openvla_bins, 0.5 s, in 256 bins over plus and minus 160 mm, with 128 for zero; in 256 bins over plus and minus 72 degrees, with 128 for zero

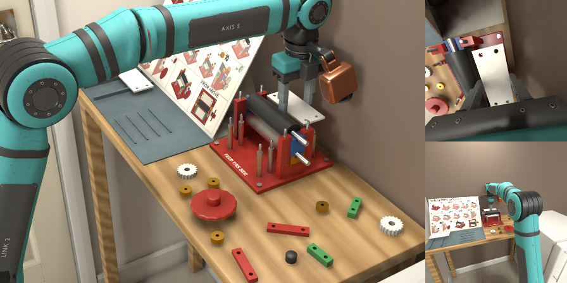R 179 -85 1379, 0 82 57, 87 -28 41, 55. Base. Camera 837, 0 -82 -57

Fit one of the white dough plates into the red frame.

128 136 133 128 128 128 103 128 128 128
